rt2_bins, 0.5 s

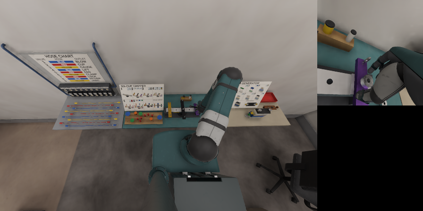R 477 -209 95, 0 0 -100, 88 -48 0, 30, tips 15 16 125, 16 78 125, 7 43 72. Head 0 62. Camera 4 173 1037, 47 0 -88, 0 -100 0

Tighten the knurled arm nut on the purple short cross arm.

0 128 129 132 138 145 128 175 128 128 128 128 128 128 128 128 128 128 128
